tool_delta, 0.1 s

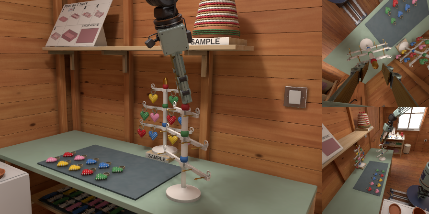R 83 125 1014, 24 92 30, -11 -28 95, 54. Base. Camera 510, 0 17 99, 100 -1 0

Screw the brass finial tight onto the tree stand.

R499502504510512498500 B500500500
